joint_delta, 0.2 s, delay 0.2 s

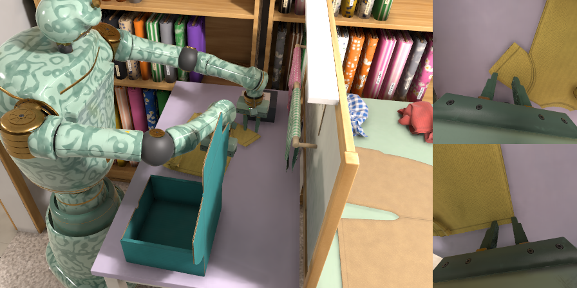R joints 94 -5 -100 64 -131 109 -48, 519 21 33, -3 -21 -98, 99 -14 0, 29. L joints 74 31 -59 69 102 -117 -27, 610 254 38, 0 -1 -100, -99 13 0, 32. Torso joints 249. Base. Camera 668 -867 944, -13 74 -66, 99 17 0

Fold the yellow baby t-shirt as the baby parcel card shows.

R485506505495496475502503 L492484503467472524469500 B500500500
